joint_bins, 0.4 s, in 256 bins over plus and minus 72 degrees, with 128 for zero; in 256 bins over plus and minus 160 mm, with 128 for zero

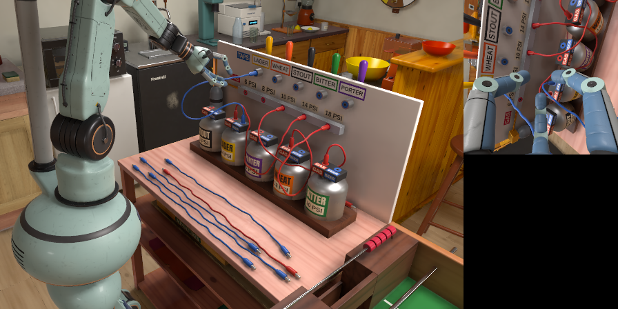R joints -29 7 117 -77 45 -69, 529 103 426, 72 -35 -59, -53 27 -80, 36, tips 0 -26 146, 22 13 147, -22 13 147. Torso joints 311. Base. Camera -305 -945 844, 57 67 -47, 78 -63 3

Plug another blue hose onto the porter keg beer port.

129 119 147 129 138 147 64 128 128 128 128 128 128 128 128 128 128 128 128 128
